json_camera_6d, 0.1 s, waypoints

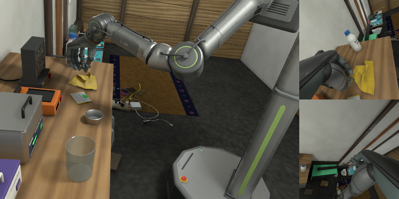R 117 -1063 1076, -17 85 50, -85 -38 36, 114, tips 18 -13 147, 25 124 148, 5 125 149, -15 125 145, -33 123 122. L -276 -136 1084, -19 84 52, 73 47 -50, 7, tips 18 -42 148, 25 -68 149, 5 -66 149, -15 -67 145, -33 -70 130. Camera 1365, 17 -85 -50
{"right": {"position": [0.117, -1.063, 1.076], "rotation": [-0.492, 0.366, -0.790, -0.855, -0.375, 0.359], "gripper": 0.114, "thumb": [0.018, -0.013, 0.147], "index": [0.025, 0.124, 0.148], "middle": [0.005, 0.125, 0.149], "ring": [-0.015, 0.125, 0.145], "little": [-0.033, 0.123, 0.122]}, "left": {"position": [-0.276, -0.136, 1.084], "rotation": [0.662, -0.283, 0.694, 0.726, 0.471, -0.500], "gripper": 0.007, "thumb": [0.018, -0.042, 0.148], "index": [0.025, -0.068, 0.149], "middle": [0.005, -0.066, 0.149], "ring": [-0.015, -0.067, 0.145], "little": [-0.033, -0.070, 0.130]}}

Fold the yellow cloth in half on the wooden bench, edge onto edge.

{"right": {"position": [0.117, -1.063, 1.077], "rotation": [-0.492, 0.364, -0.791, -0.855, -0.376, 0.358], "gripper": 0.114, "thumb": [0.018, -0.013, 0.147], "index": [0.025, 0.124, 0.148], "middle": [0.005, 0.125, 0.149], "ring": [-0.015, 0.125, 0.145], "little": [-0.033, 0.123, 0.122]}, "left": {"position": [-0.282, -0.134, 1.092], "rotation": [0.821, -0.165, 0.547, 0.540, 0.538, -0.647], "gripper": 0.000, "thumb": [0.018, -0.045, 0.147], "index": [0.025, -0.065, 0.149], "middle": [0.005, -0.065, 0.149], "ring": [-0.015, -0.067, 0.145], "little": [-0.033, -0.070, 0.130]}}
